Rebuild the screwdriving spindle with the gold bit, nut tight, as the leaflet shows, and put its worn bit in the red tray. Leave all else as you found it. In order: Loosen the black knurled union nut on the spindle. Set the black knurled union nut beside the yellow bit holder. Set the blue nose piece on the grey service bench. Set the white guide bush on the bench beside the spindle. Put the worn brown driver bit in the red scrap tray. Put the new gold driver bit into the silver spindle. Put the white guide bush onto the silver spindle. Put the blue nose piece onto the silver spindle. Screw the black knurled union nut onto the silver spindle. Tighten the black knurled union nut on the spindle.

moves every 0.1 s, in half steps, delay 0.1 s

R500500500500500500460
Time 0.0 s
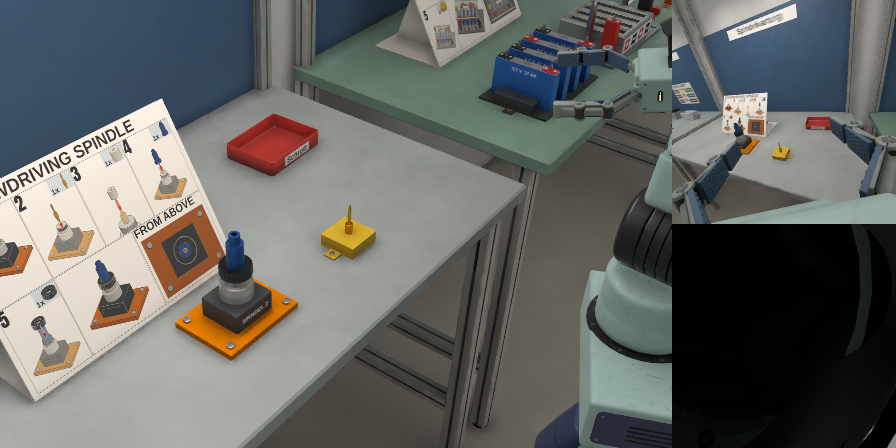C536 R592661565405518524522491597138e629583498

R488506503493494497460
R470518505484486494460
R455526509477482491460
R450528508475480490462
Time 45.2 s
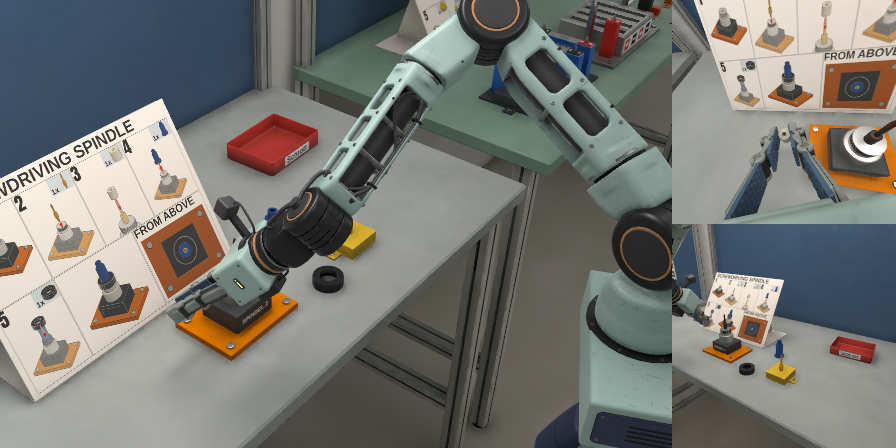C536 R452721495432570523531500595018e552627529

R487572480500492502500
R494554491
R500536498
R502526500
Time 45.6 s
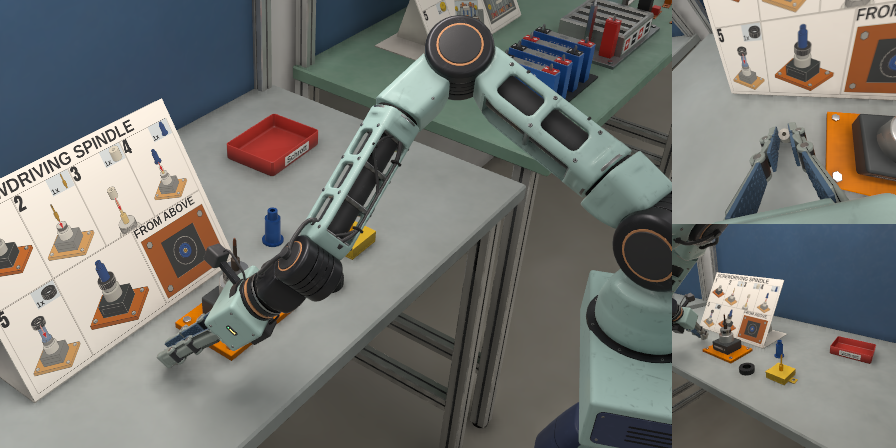C536 R449734491431569520527500596018e546637530

R500520500
R500512502500500498500
hold
hold
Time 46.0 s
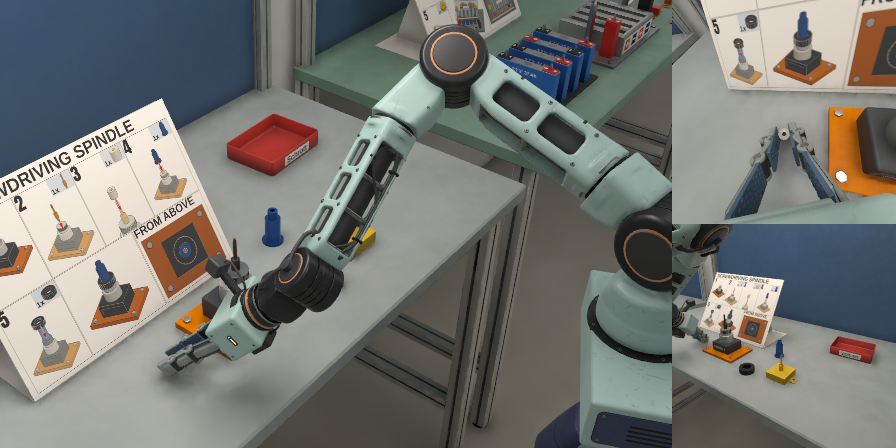C536 R449737491431569520527500596018e546638530

R502510501500500498518
hold
hold
hold
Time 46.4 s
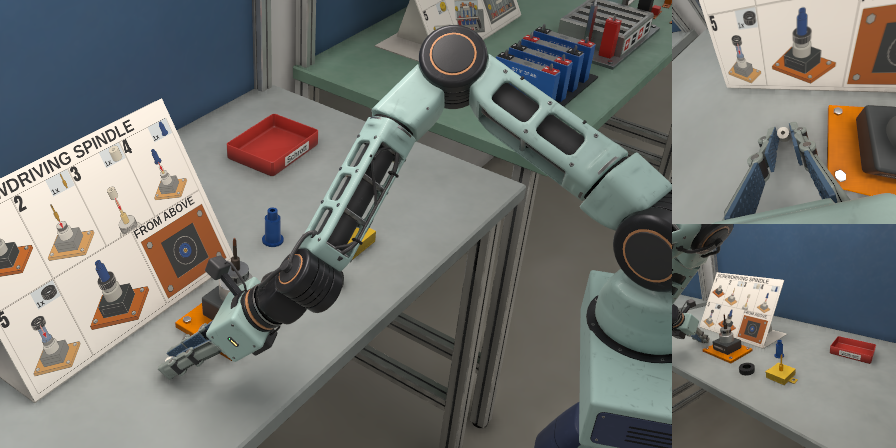C536 R449738491431569519527500596033e546638530

R500502500
R508494498
R516486496
R525472494e516478506
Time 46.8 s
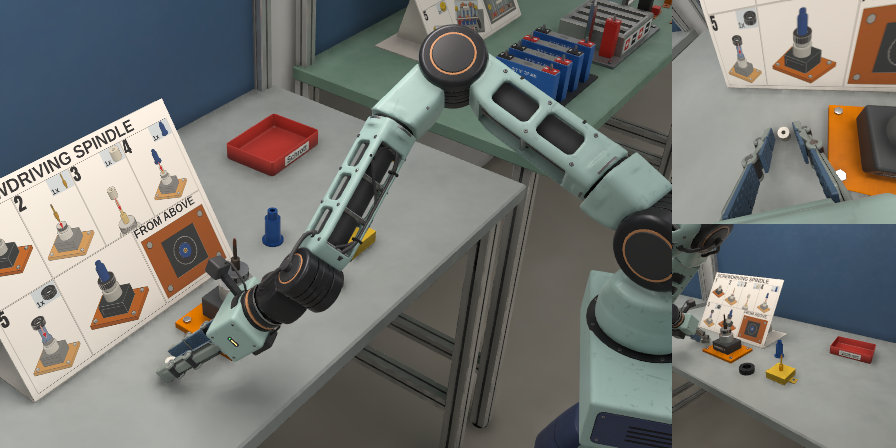C536 R451737490431570519527500596036e546637530

R534464494e523470509
R546454501500504500500e532456507
R556446511500508498500e542444504
R565440524500510498500e555436507
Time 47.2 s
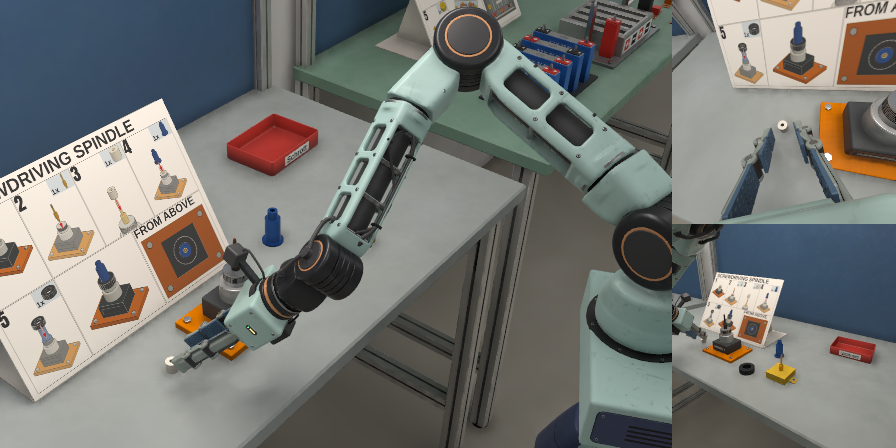C536 R459728490431570521529500596036e554627532

R566438536500512498500e566432509
R566438544500512498500e576430507
R563436551500512498500e587428502
R553434559500512498500e591432495
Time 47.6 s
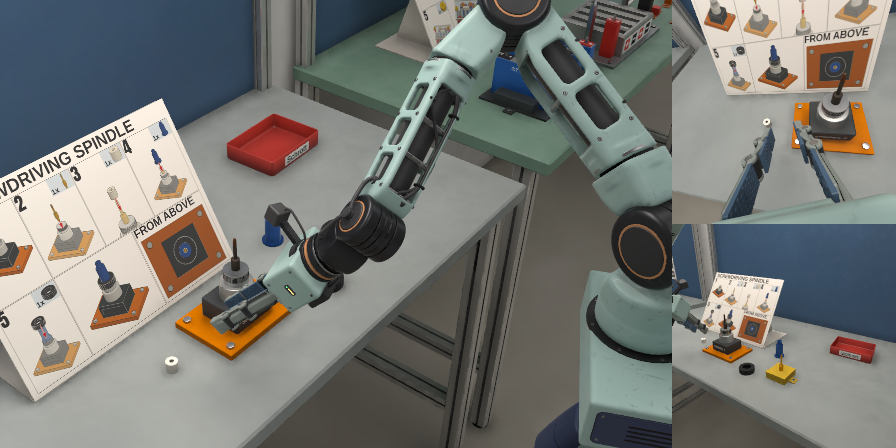C536 R474715498434571526536500593036e570612533

R537438567500512498500e586440492
R506462570500512498500e551470498
R480488571500512498500e514498507
R465520553500508498500e481524517
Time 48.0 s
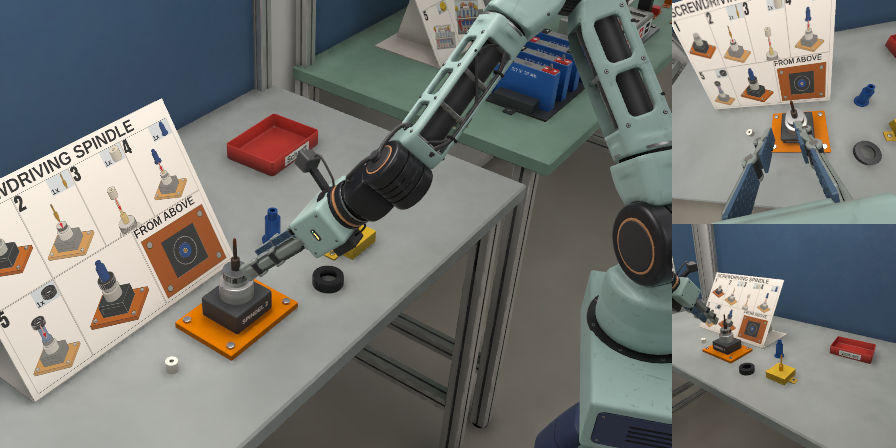C536 R480704513437572531544500590036e582605533

R462540532e464540521
R467540518e463540519
R478528511
R489514505
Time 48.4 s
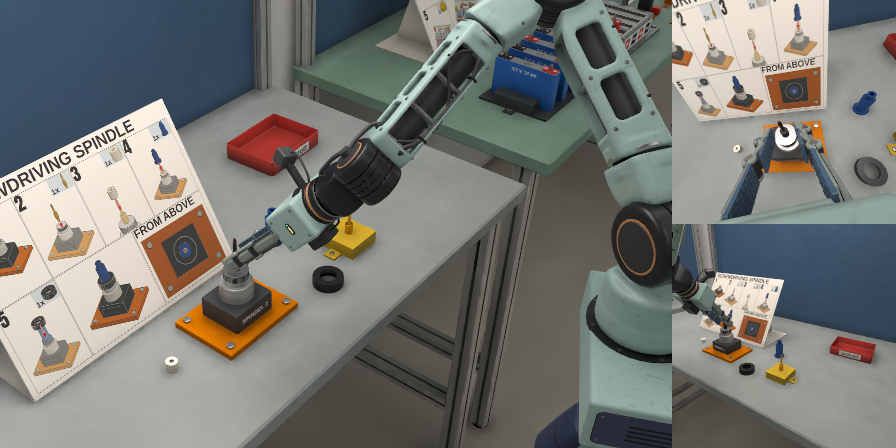C536 R472711520439572532546500589036e575613537

hold
hold
hold
R500500500500500500464
hold
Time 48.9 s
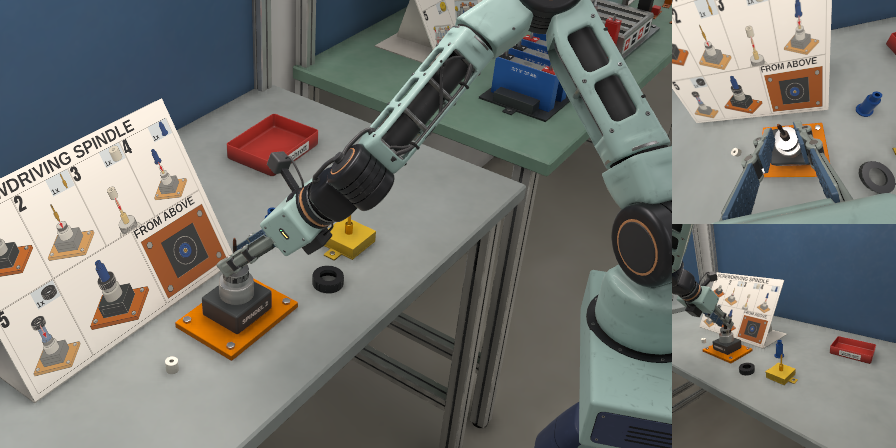C536 R471712520438572532547500588036e575613537

hold
hold
hold
hold
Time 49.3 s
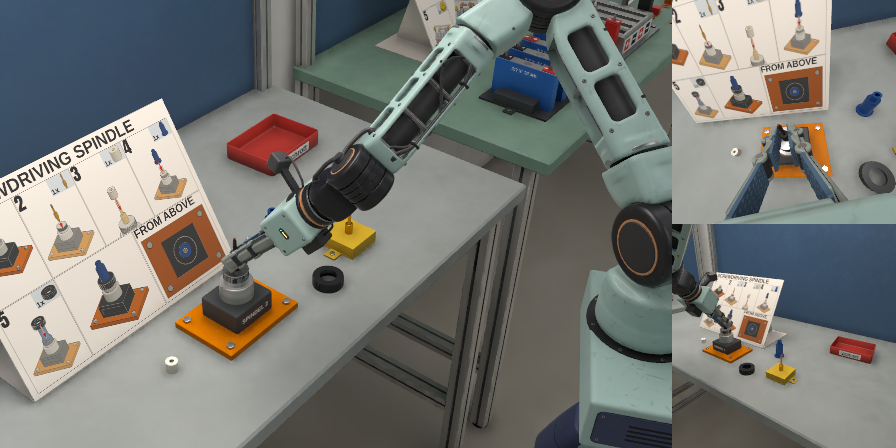C536 R471712520439572532547500588013e575613537

hold
hold
R500494500
R500488500
R500482500
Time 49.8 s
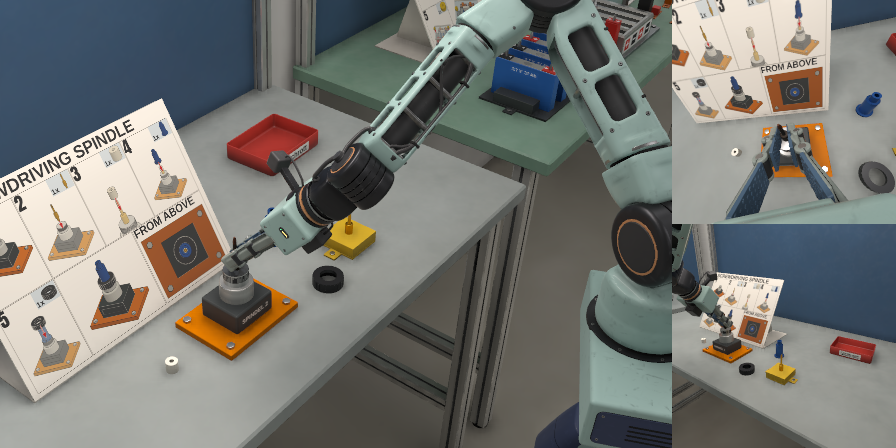C536 R471711520439572532547500589013e576612537

R500476500
R500466500
R499460504500502500500e520480489
R501462529500506502500
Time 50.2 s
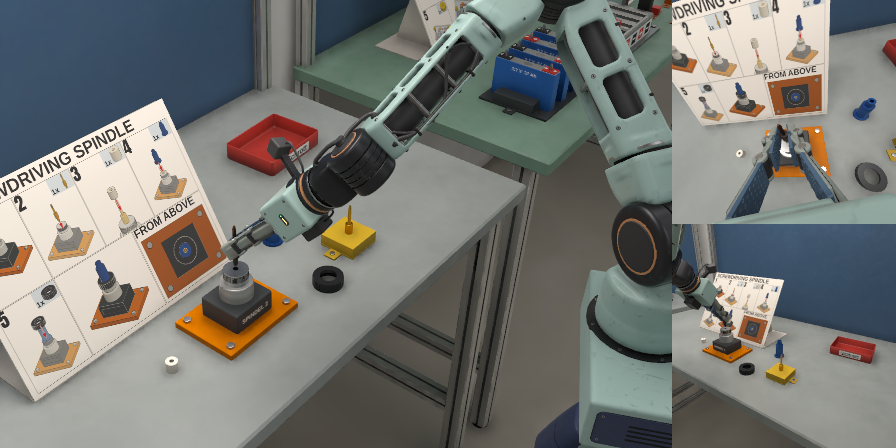C536 R471704520439572533547500588013e579608534

R502470559503510505500
R502484586504512507500
R503502600503514505500e521514526
R503512608503514505500e518524533
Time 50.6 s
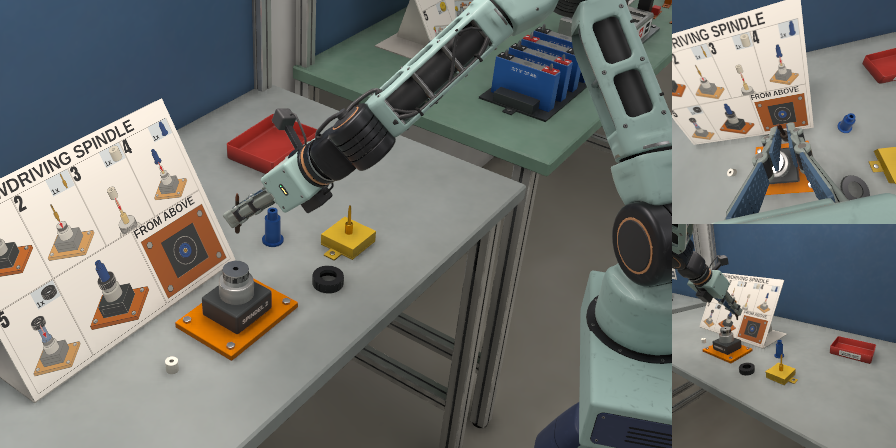C536 R472701537439569540555500584013e584608536

R503512608505514505500e515524529
R505514608505514505500e513526528
R505514608503514505500e513528528
R505514606503514505500e510528526
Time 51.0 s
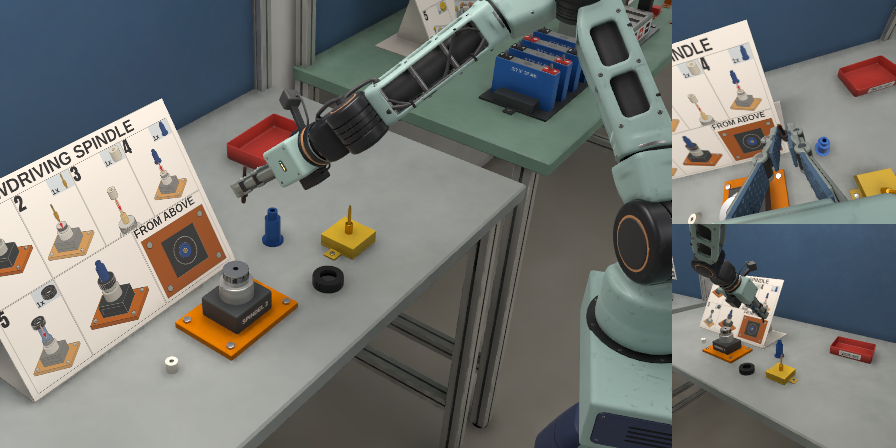C536 R473704561441566548563500577013e588613543

R505512608505514505500e506530527
R505512606505512505500e506532525
R505514606505512505500e504534524
R505514608505514505500e499536523
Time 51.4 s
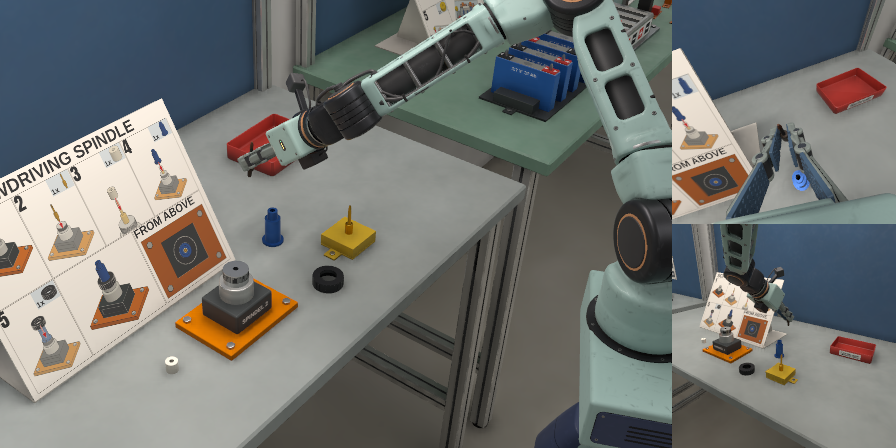C536 R474707585444562555570500571013e589620548

R505512608505514505500e497538523
R504514604507514504500
R502514604507512504500
R502514604505512505500e490544519
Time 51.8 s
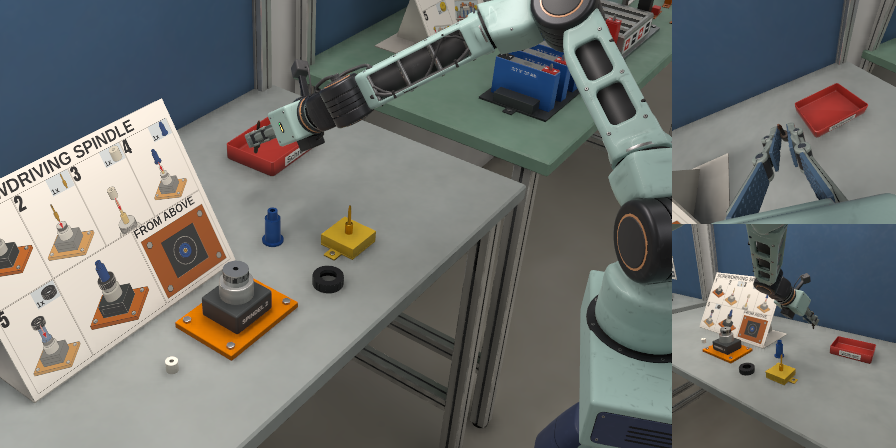C536 R475710609449558563578500563013e587628553

R505512606505514505500e488548519
R505512608507514504500e481548515
R502512604507512504500e476550512
R501518600507514504500e472560511
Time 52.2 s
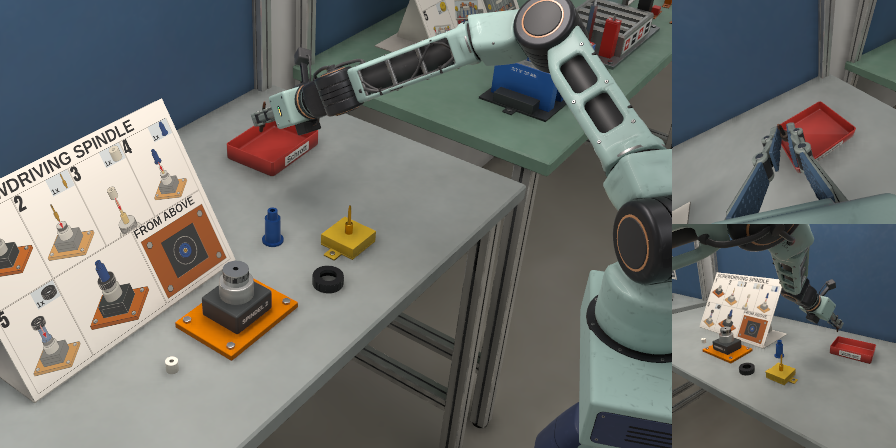C536 R476712633454554570583500555013e583639556

R505528598507514504500
R501536566505512505500
R500534533505508503500
R498522511
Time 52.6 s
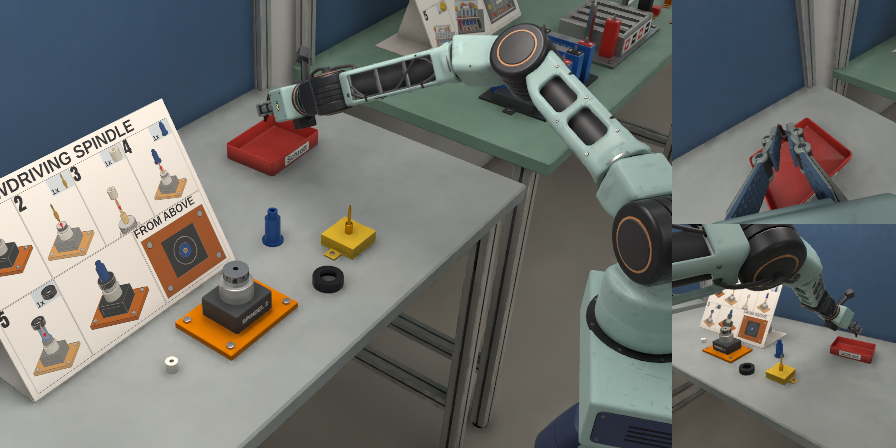C536 R477719648459550576588500548013e577651557

hold
R500498498500502500500
hold
R498500500
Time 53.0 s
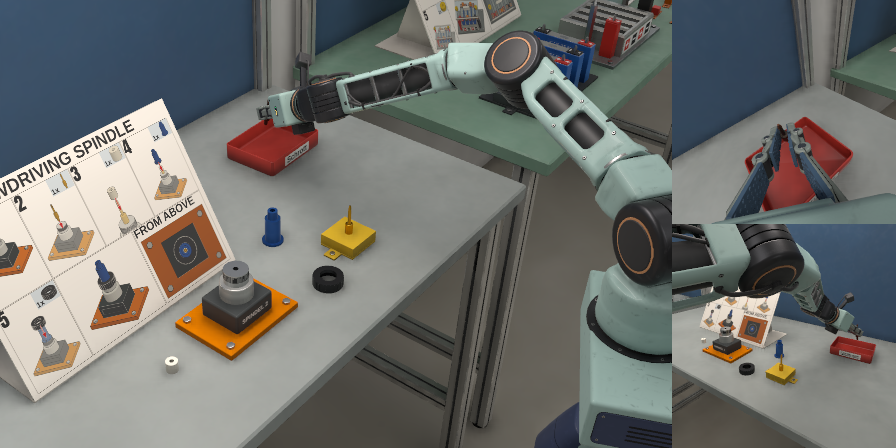C536 R477720648460550577588500547013e576652557

hold
R500504500
R501520506
R501538512
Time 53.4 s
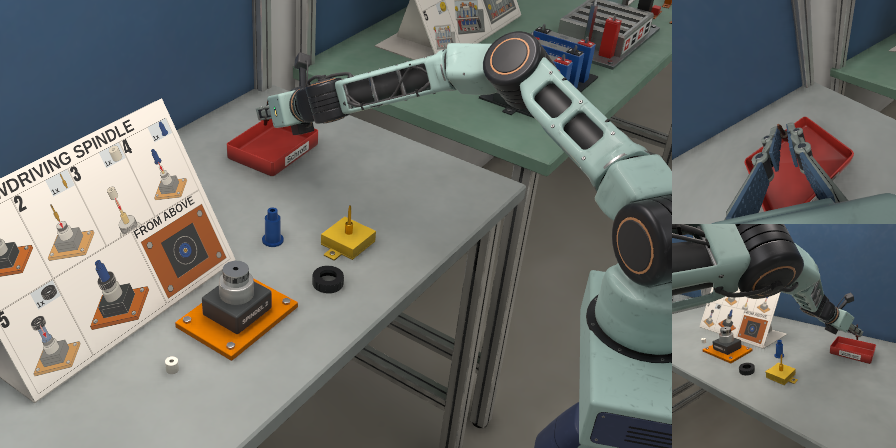C536 R477722649460550577589500547013e575653557

R500550510e493542504
R499548504
R500534500
R501522496
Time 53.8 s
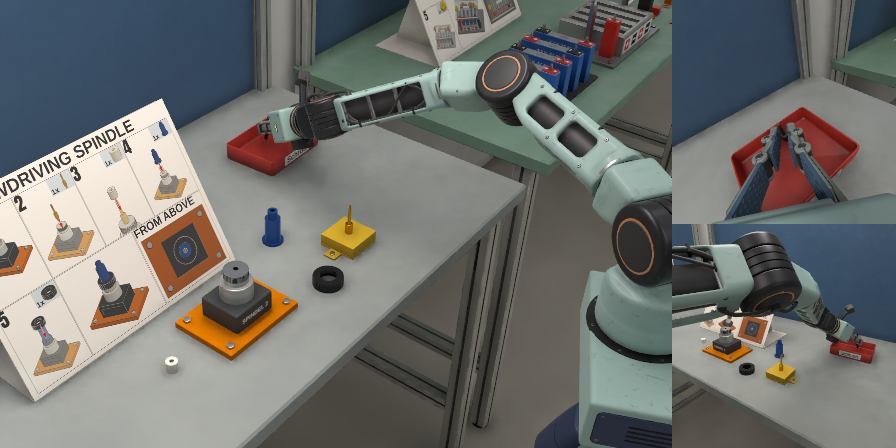C536 R476732651460550577588500547013e574661557

R506514490
R510516481
R511522477
R509528479
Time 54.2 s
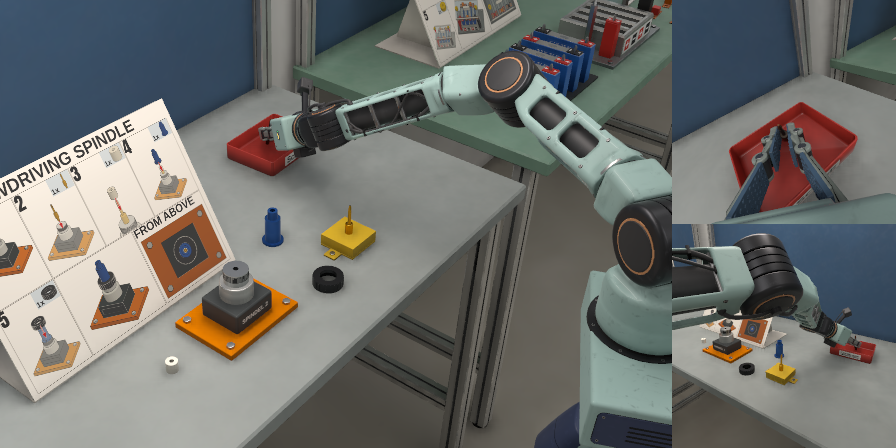C536 R478733648459548578589500546013e576660558

R505526486
R501512498
hold
hold
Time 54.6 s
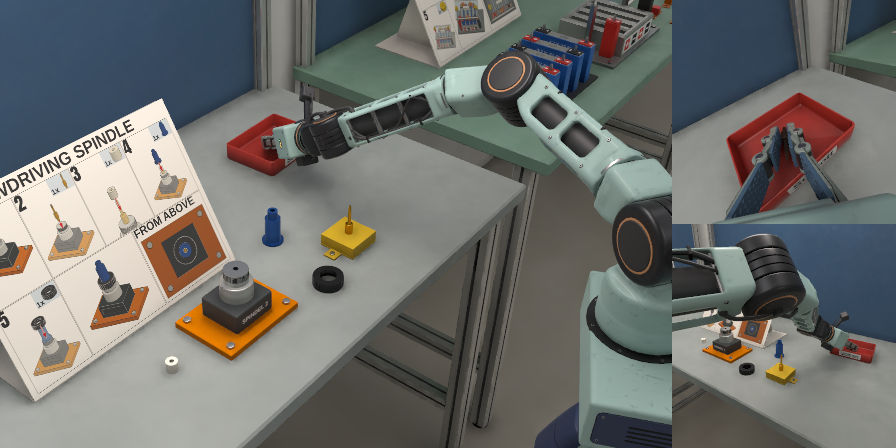C536 R479736646459549577588500547013e576661558

R500502500500500500521
hold
hold
hold
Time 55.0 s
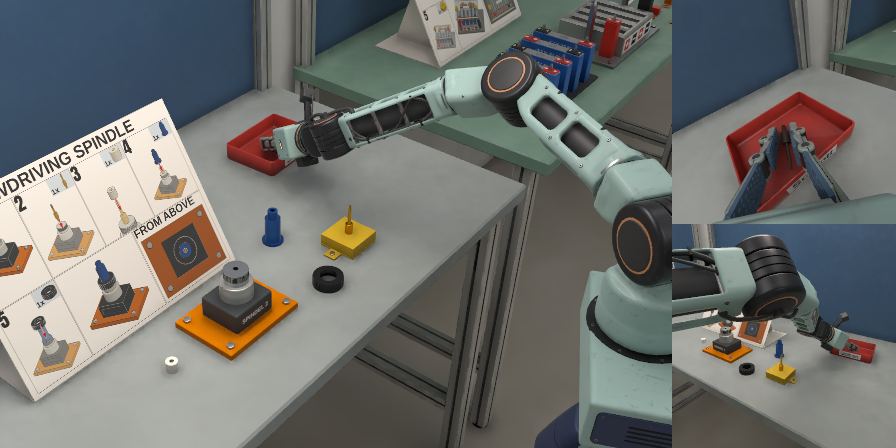C536 R479736646459549577588500547032e576661558

hold
hold
R500498498
R503484495
R506466492
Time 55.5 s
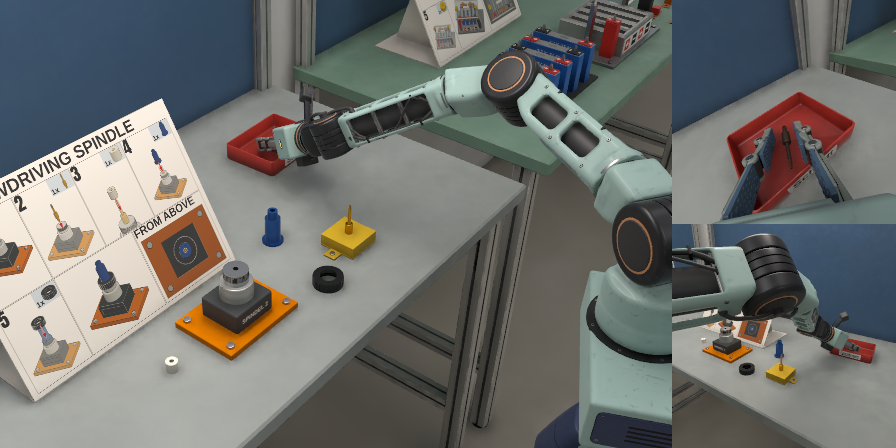C536 R479735646459549577588500547034e577659558

R509440487e519452502
R511426479498500499500e529438499
R522434456495498497500e538428497
R535454432493498496500e546426495
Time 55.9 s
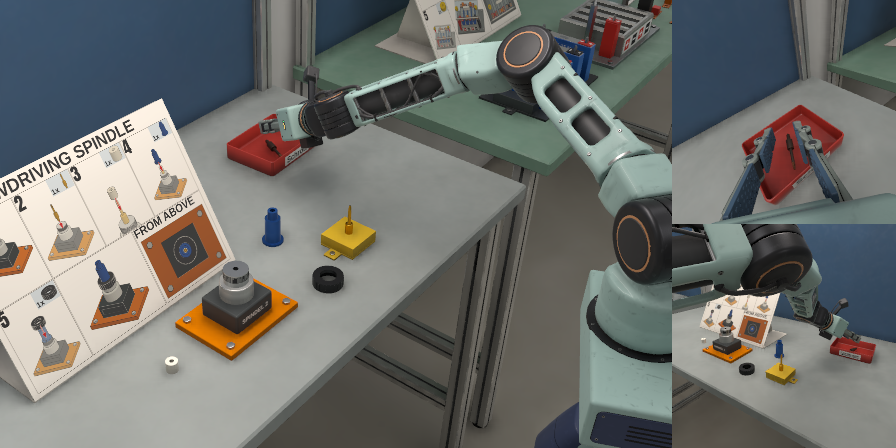C536 R482721640459551576588500547034e583646558

R542474416491496496500
R547490411491496496500
R548500408491496496500
R548502406491496496500e540456488
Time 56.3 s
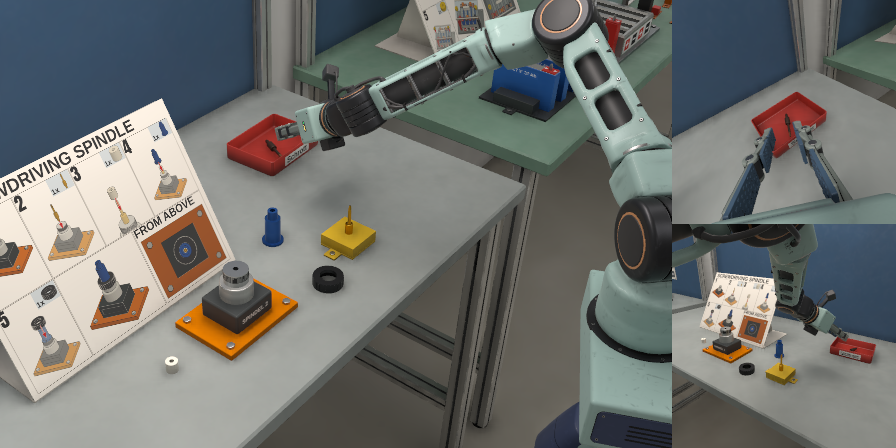C536 R492718620459556572587500550034e594632556

R548502406493498496500e538460487
R548502406492498494500e533458484
R546500407490496494500e528458481
R546500409491496496500e528460479
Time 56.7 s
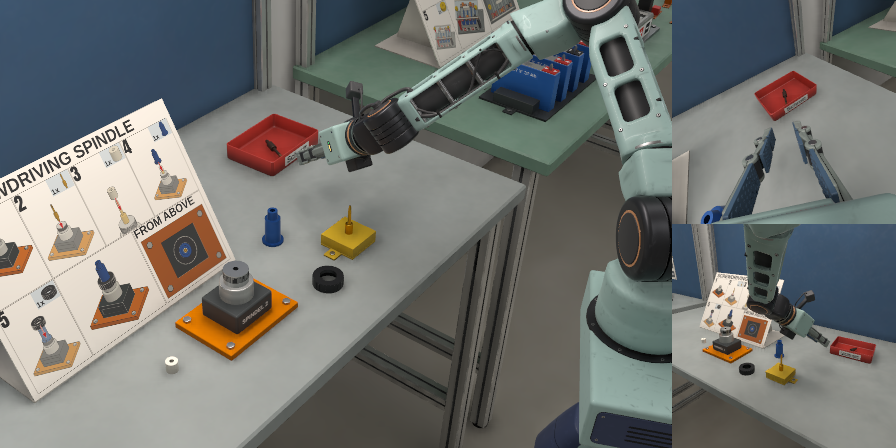C536 R503718600459561567585500552034e602623553

R548502408493496496500e525462477
R546500407492496494500e521464476
R548500406490498494500e519464477
R546502409491498496500e515466476
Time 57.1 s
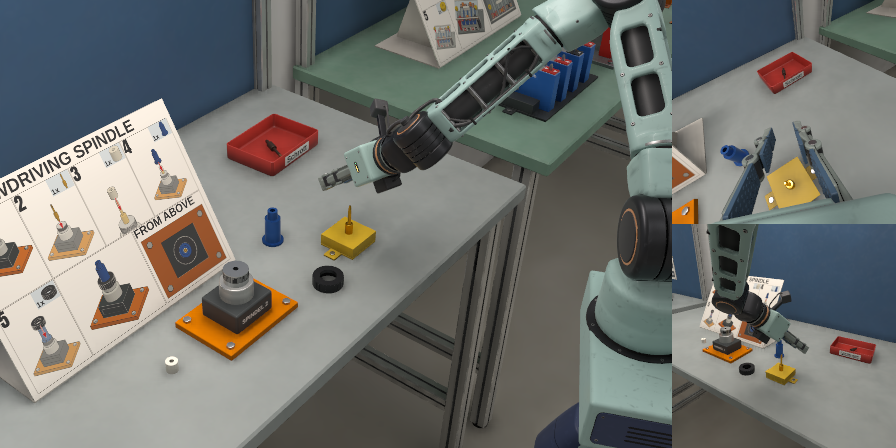C536 R513718579459566563584500555034e607615548

R544504409493496496500e513468476
R541506414492496494500e509476479
R521520450492496494500
R501532487493498496500
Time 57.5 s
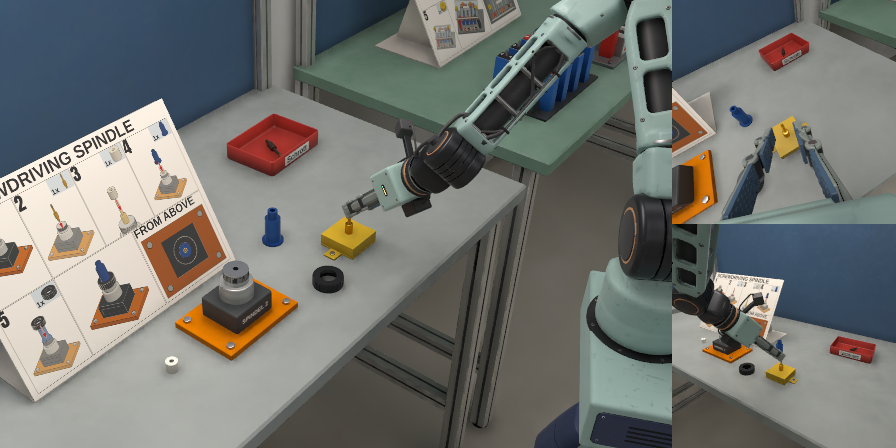C536 R521720563460570558582500557034e609611545

R495526503
hold
R500500498
hold
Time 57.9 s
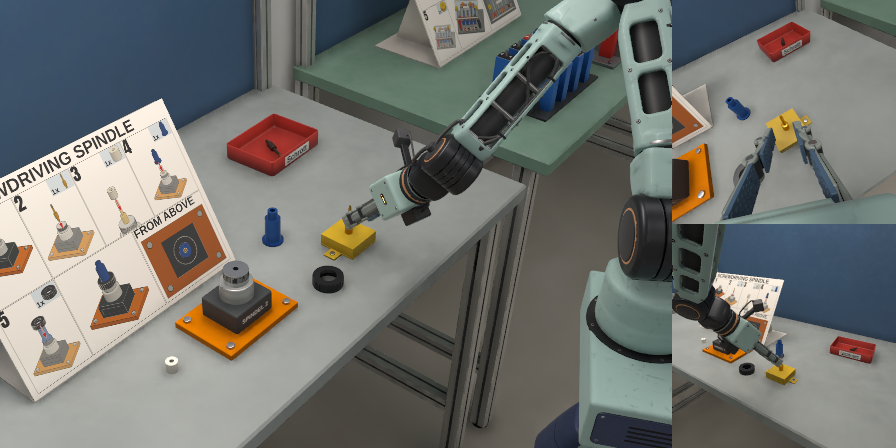C536 R521723563460572557582500557034e608613546

hold
hold
R495512512
R489526521
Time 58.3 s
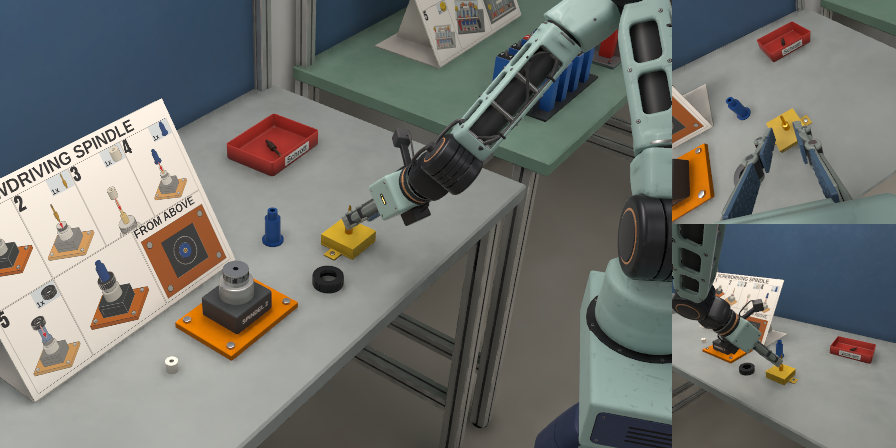C536 R520724564460572557582500557034e608614547

R483532525
R483530523500498500500
R488522517
R493514512
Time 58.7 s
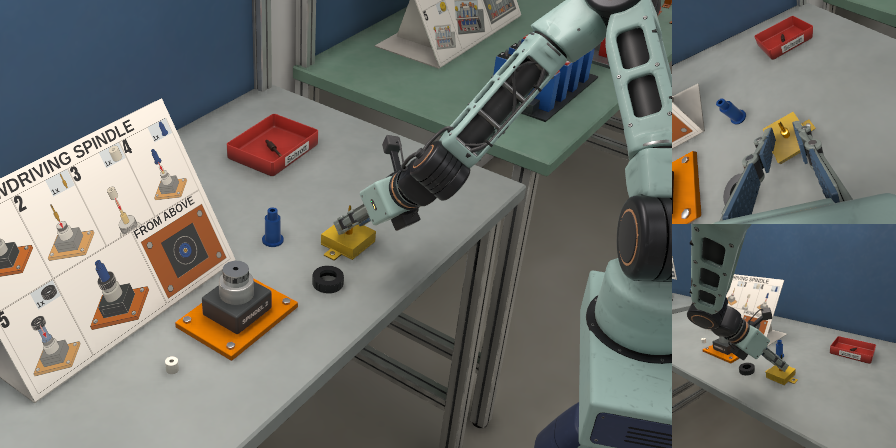C536 R517730569460572556582500558034e605620551

hold
hold
R500500500
hold
R500500500500500500466
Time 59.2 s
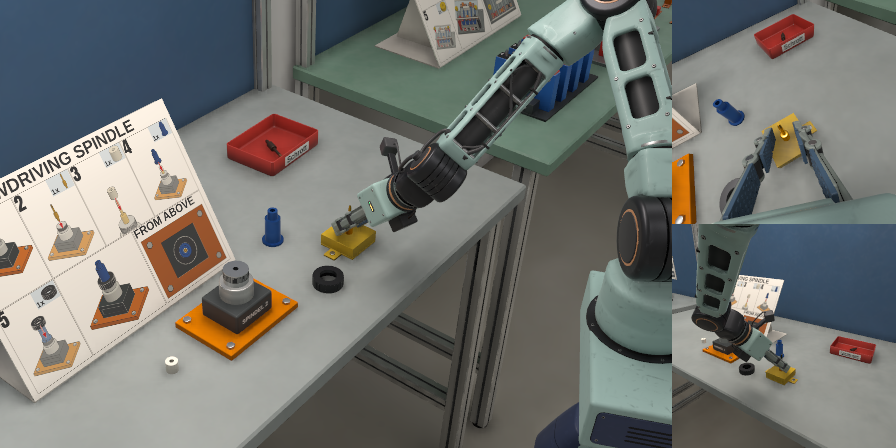C536 R516731570460572556582500558034e605621552

hold
hold
hold
hold
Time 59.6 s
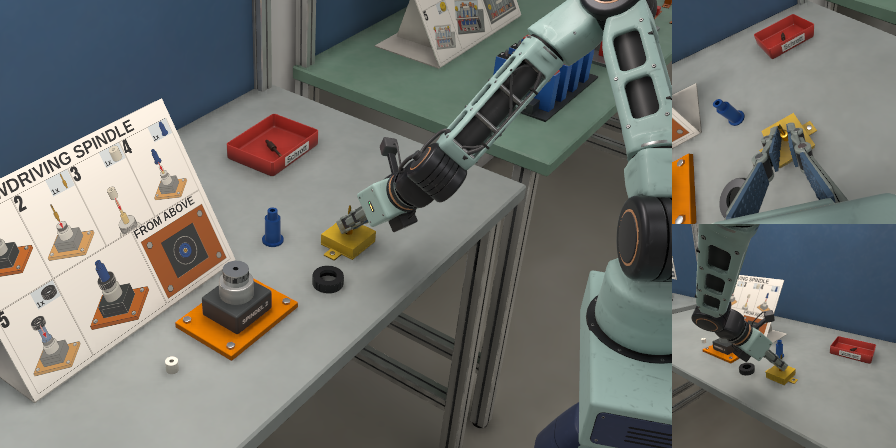C536 R516731570460572556582500558013e605621552

hold
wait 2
R500494500e502500500
R500488500e503494497
R500484500e504486493
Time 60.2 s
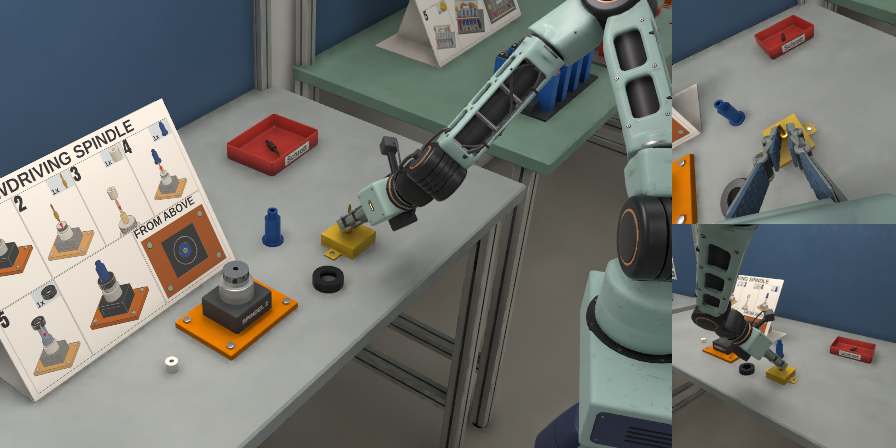C536 R516730570460572557582500558012e605620551

R500478500e507480486
R500466500e509472479
R498456499e510462473
R487450489500494500500e509458469
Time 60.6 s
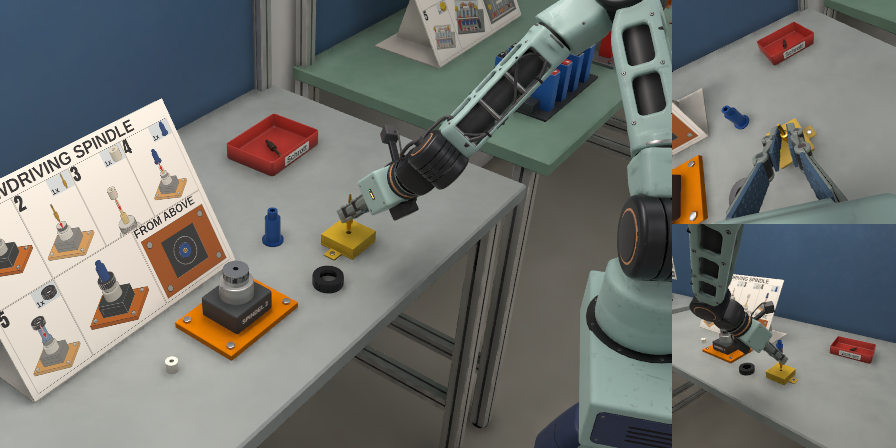C536 R516723569460572556582500558012e607614547

R473446474500486500500e506456464
R456450453500482500500e490462465
R442458438500482500500e473474474
R432468432500482498500e462484480
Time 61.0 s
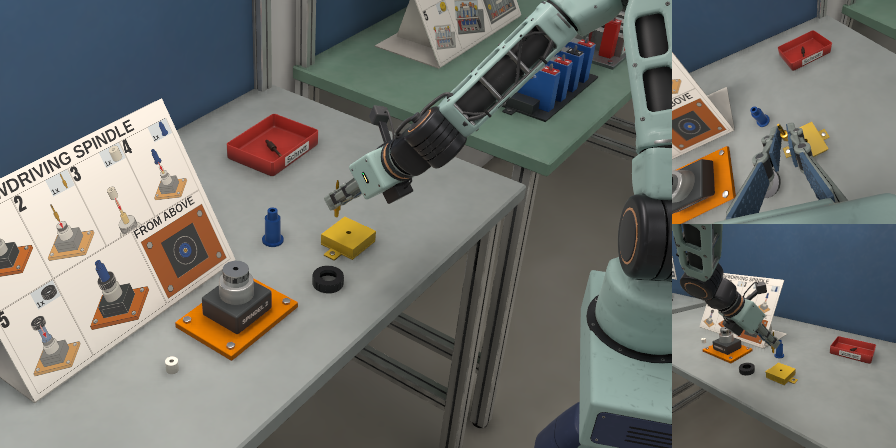C536 R507712560454572551574500567012e605606540

R429476428500480500500
R431482428498478500500
R433484427498480500500e457502492
R431486426500480500500e452508495
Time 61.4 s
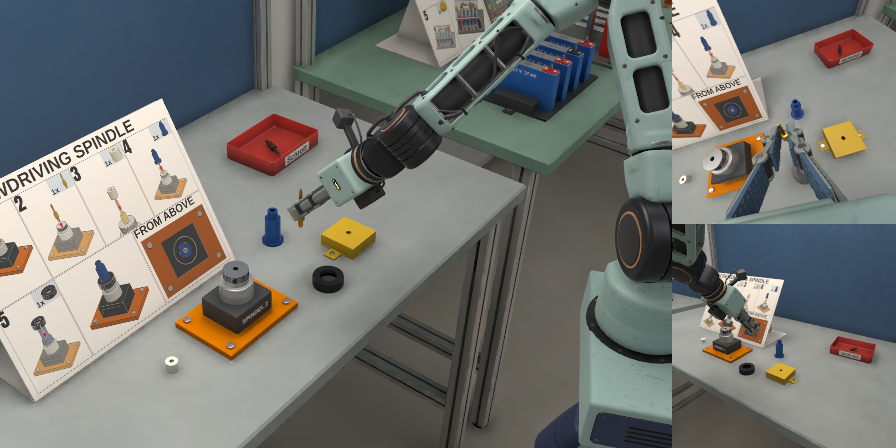C536 R492708544447573543563500578012e595605537

R431490428500480500500e450510496
R431490426498480500500e449510494
R436490429498482500500e451512491
R448492445500484500500e461510493
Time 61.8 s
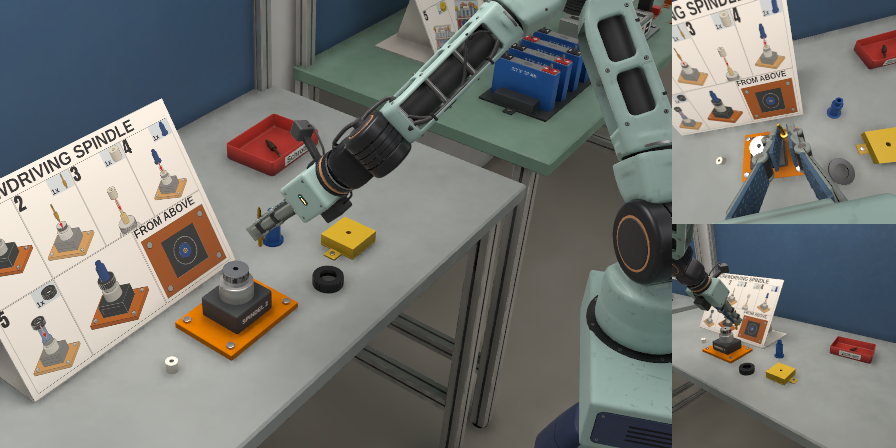C536 R477706528442574535552500586012e584607535

R462492460500488502500e472508494
R483496479
hold
hold
